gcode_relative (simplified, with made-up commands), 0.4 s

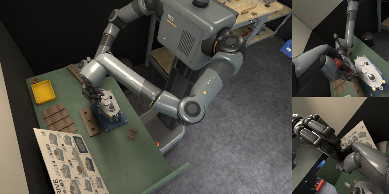R 505 -90 1084, -31 95 -1, 95 31 0, 4, tips 17 36 124, 24 57 125, 6 57 125, -14 57 121. L 515 -114 1138, -1 1 -100, 12 99 1, 36, tips 17 -21 123, 26 -73 124, 6 -74 124, -13 -40 65. Base. Camera 698 392 1807, -42 -39 -82, -77 62 10

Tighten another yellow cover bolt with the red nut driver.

T1 G91 G1 X0.0 Y0.0 Z0.0 A0.0 B0.0 C0.0 S3.3
T2 G91 G1 X-0.5 Y-0.6 Z-0.2 A0.1 B-0.2 C46.1 S41.3
